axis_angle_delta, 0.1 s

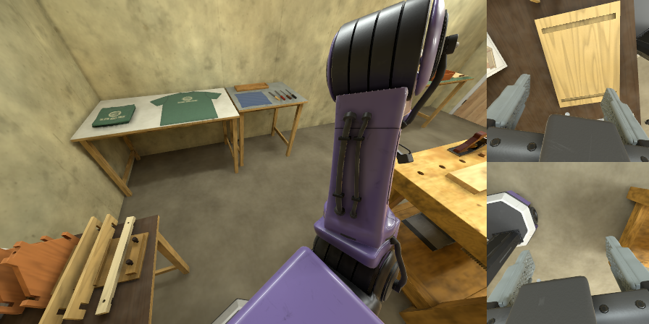R 187 -594 304, 0 0 -100, 0 -100 0, 94. L 331 400 299, 0 0 -100, -77 -64 0, 94. Base. Head -38 44. Camera 116 -50 725, 57 -44 -70, -61 -79 0

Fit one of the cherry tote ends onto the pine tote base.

right position: -0.1 0.0 0.0
left position: -0.1 0.0 0.0
base: 0.0 0.0 0.5
